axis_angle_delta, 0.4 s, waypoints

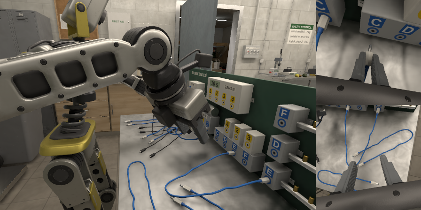R 342 -394 286, 53 24 -81, 42 -91 0, 45. L 568 -43 72, 67 -1 -74, -1 -100 0, 12. Base. Camera 198 -696 445, 20 94 -29, 98 -20 1

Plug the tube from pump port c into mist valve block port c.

right position: 0.0 -0.1 0.0; rotation: 0.23 -0.66 -0.72 0.7
left position: 2.4 0.1 -0.5; rotation: -0.53 0.16 0.83 0.2; gripper: 0.0
base: 0.0 0.0 0.0
